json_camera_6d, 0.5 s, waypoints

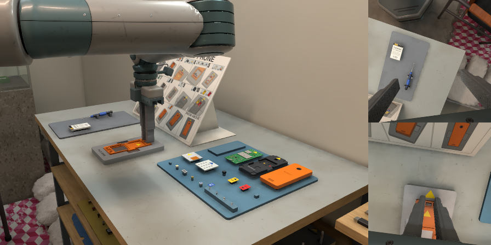R -112 45 994, 0 94 33, 55 28 -79, 18. L -454 -253 1157, -1 94 33, -87 -17 47, 128. Base. Camera 402, 0 -94 -33
{"right": {"position": [-0.112, 0.045, 0.994], "rotation": [0.837, -0.177, 0.518, 0.548, 0.278, -0.789], "gripper": 0.018}, "left": {"position": [-0.454, -0.253, 1.157], "rotation": [-0.495, 0.282, -0.822, -0.869, -0.167, 0.466], "gripper": 0.128}, "base": [0.000, 0.000, 0.000]}

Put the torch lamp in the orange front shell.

{"right": {"position": [-0.105, 0.021, 0.991], "rotation": [0.837, -0.178, 0.518, 0.547, 0.278, -0.789], "gripper": 0.018}, "left": {"position": [-0.454, -0.253, 1.157], "rotation": [-0.495, 0.283, -0.821, -0.869, -0.167, 0.467], "gripper": 0.128}, "base": [0.000, 0.000, 0.000]}
